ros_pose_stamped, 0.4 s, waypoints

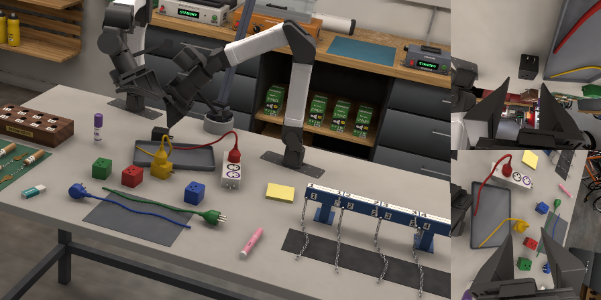R 348 -23 217, 2 63 -77, 61 60 51, 54. L 194 -62 73, 22 -57 -79, 94 33 2, 58. Camera 1614 781 819, -81 -37 -45, -47 87 13
right_pose: {position: {x: 0.3485, y: -0.0232, z: 0.2174}, orientation: {x: -0.308, y: -0.890, z: -0.321, w: 0.101}}
right_gripper: {position: 0.0536}
left_pose: {position: {x: 0.1937, y: -0.0624, z: 0.0734}, orientation: {x: 0.550, y: 0.770, z: -0.178, w: 0.272}}
left_gripper: {position: 0.0581}

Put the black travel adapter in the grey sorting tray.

right_pose: {position: {x: 0.3485, y: -0.0231, z: 0.2174}, orientation: {x: -0.308, y: -0.890, z: -0.321, w: 0.101}}
left_pose: {position: {x: 0.1936, y: -0.0723, z: 0.0764}, orientation: {x: 0.530, y: 0.775, z: -0.200, w: 0.280}}
